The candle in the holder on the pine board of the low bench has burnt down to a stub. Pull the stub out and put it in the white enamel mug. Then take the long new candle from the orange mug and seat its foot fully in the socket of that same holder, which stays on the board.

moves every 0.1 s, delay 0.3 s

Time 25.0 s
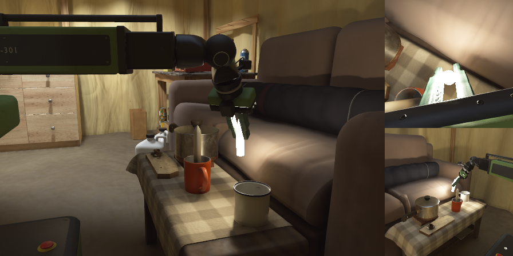C512 R532547448530583547583501445020e487492415

R495506448496505503500
R493505458496504503500
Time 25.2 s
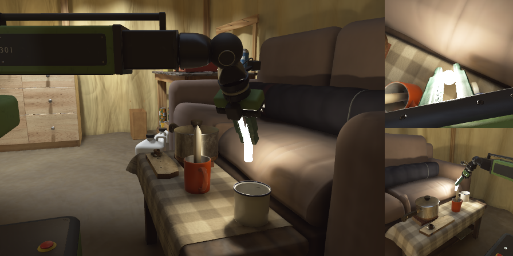C512 R534548437531585543580500441020e488492407

R494504473
hold
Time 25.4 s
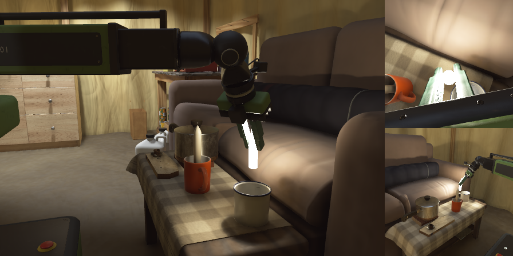C512 R534549427532586540578500438020e488492402

hold
hold
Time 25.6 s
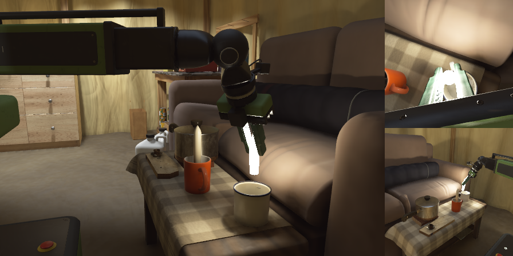C512 R533550420531587538577500436020e487492398

R500500499
hold
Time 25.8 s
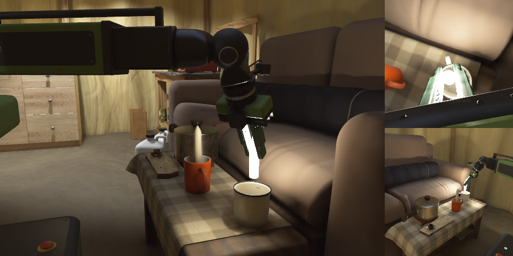C512 R532550419531588537577500436020e487492398

hold
R500504500e500505500
R500512500e500512500
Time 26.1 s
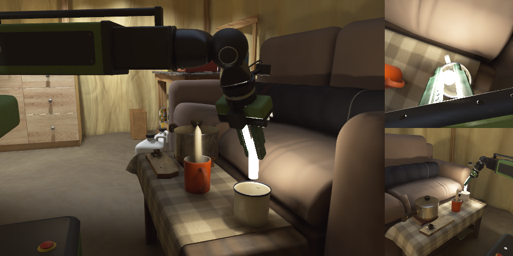C512 R532551418531588537576500436020e487492397

R500521500e500521501
R500530500e502527502
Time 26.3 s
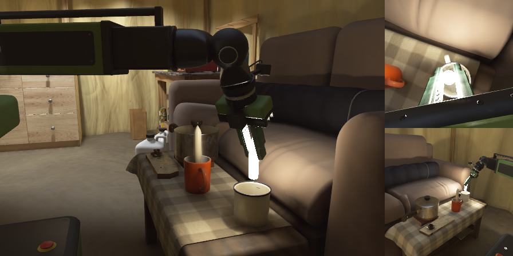C512 R532551418531588537577500436020e487492397

R500536500e503530503
R500538500e503531504
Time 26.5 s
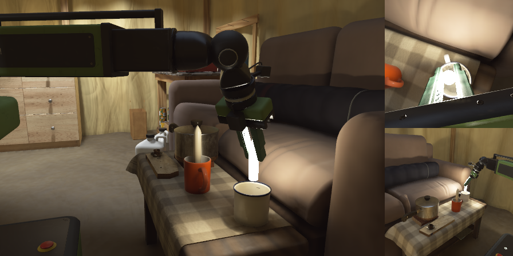C512 R532553418531588537576500436020e487494397

R500537500e502531502
R500536500e501531501
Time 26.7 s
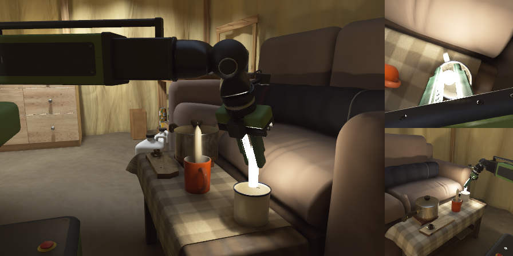C512 R532558419530588536576500436020e487499398

R500536500e501531501
R501533500e499531499
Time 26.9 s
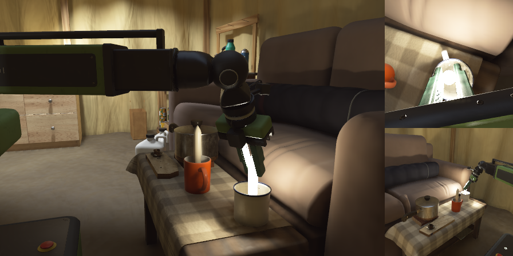C512 R532565419530589535577500436020e488504398

R501527500e497529497
hold
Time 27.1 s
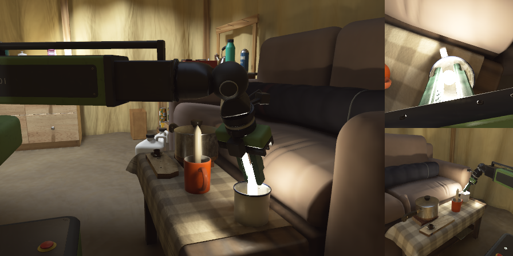C512 R532568419530589535577500436020e488509398

hold
hold
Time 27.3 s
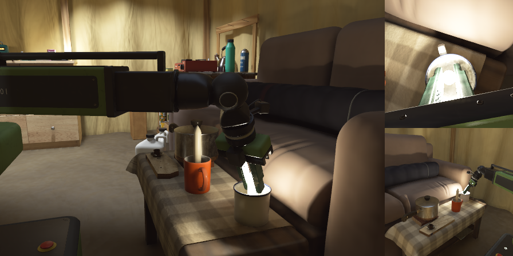C512 R532574419530588536576500436020e487514398

hold
hold
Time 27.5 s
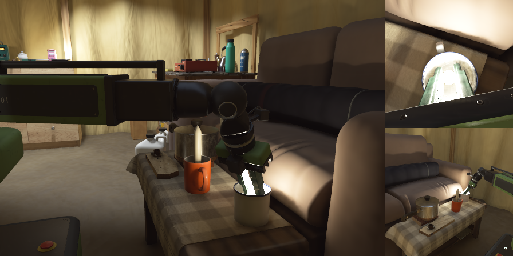C512 R532575419531588537577500436020e487516397

R500500500500500500512
hold
hold
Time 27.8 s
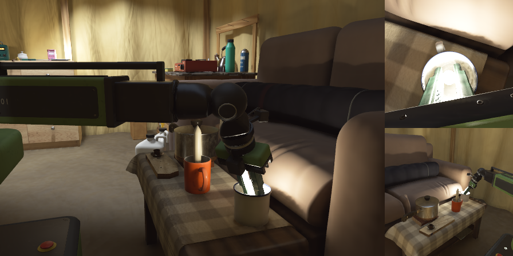C512 R532575419531588537577500436020e487516397

hold
hold
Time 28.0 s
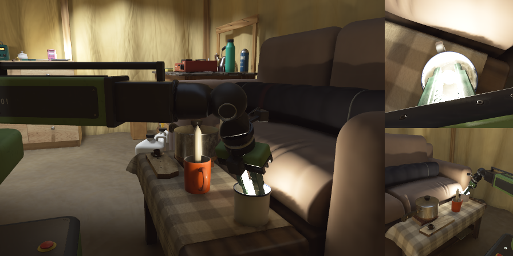C512 R532575419531588537577500436032e487516397

hold
R500498500
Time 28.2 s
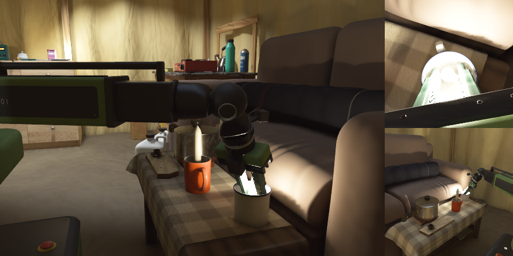C512 R532575418531588537577500436032e487516397

R500491500e499491500
R500482500e499482500
R500473500e498475499
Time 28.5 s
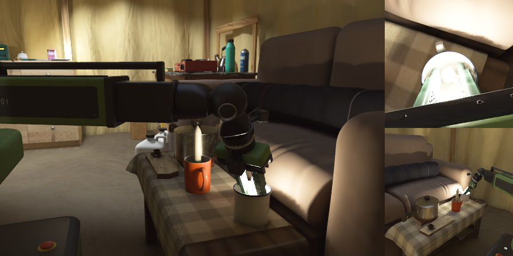C512 R532575419531588537577500436032e487516397

R500469500e498471499
R500470500e499470500
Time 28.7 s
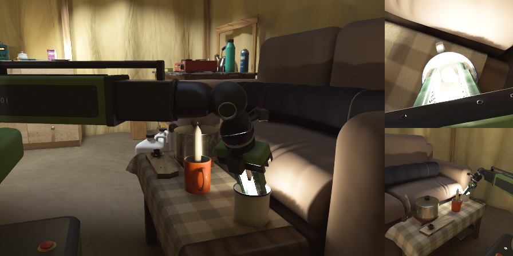C512 R532572419531588537577500436032e487514397

R500477500e500477501
hold
